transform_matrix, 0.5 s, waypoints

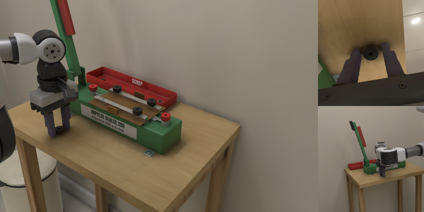R 595 190 16, 0 0 -100, -99 16 0, 36. Base. Camera 76 -327 487, 79 36 -49, 43 -90 5
matrix: -0.163 -0.987 0.002 0.595 -0.987 0.163 0.001 0.190 -0.001 -0.002 -1.000 0.016; gripper: 0.036
base: 0.000 0.000 0.000

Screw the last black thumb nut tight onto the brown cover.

matrix: -0.163 -0.987 0.003 0.595 -0.987 0.163 0.002 0.190 -0.002 -0.003 -1.000 0.016; gripper: 0.000
